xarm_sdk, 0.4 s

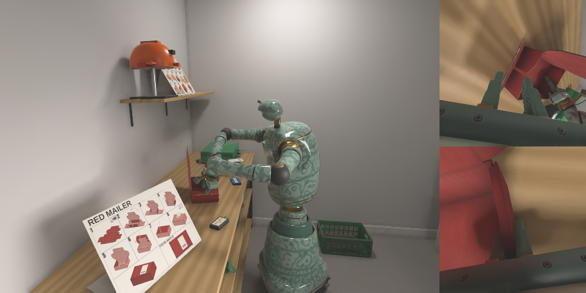R 585 -99 26, 43 2 -90, 4 -100 0, 9. L 563 273 140, 24 -58 -78, 25 -74 63, 30. Base. Camera 562 1565 668, -6 -97 -23, -100 7 -3
right.set_servo_cartesian([585.1, -99.1, 25.8, -179.7, -25.6, 2.1])
right.set_gripper_position(73)
left.set_servo_cartesian([563.0, 273.3, 140.4, 141.1, -1.8, 20.5])
left.set_gripper_position(236)
base.move(0.0, 0.0, 0.0)

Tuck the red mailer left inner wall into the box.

right.set_servo_cartesian([588.7, -101.2, 16.3, -179.9, -28.3, 2.0])
right.set_gripper_position(67)
left.set_servo_cartesian([571.6, 295.5, 76.0, 129.7, -8.8, 10.8])
